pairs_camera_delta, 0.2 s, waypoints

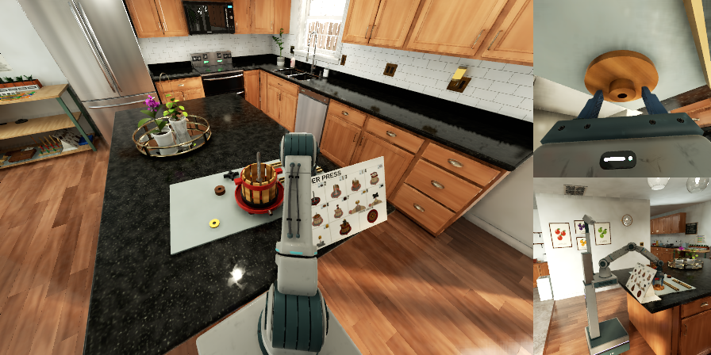R 246 47 972, 48 75 45, 31 -63 72, 70. Base. Head -31 41. Camera 718, 0 -76 -66

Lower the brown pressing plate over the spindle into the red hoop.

position x=+0 y=+3 z=+3 rotation rx=+0.1 ry=+0.0 rz=+0.0
